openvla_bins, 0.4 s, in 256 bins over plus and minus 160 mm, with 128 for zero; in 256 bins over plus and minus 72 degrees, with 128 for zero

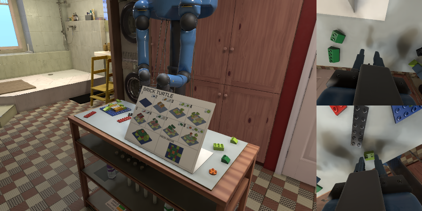R -90 11 1361, 0 93 36, -43 -33 84, 31. L 27 60 1197, 0 93 36, -70 -26 67, 30. Base. Camera 554, 0 -93 -36

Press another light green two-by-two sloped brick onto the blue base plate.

127 135 131 128 128 128 83 128 128 128 128 128 128 82 128 128 128
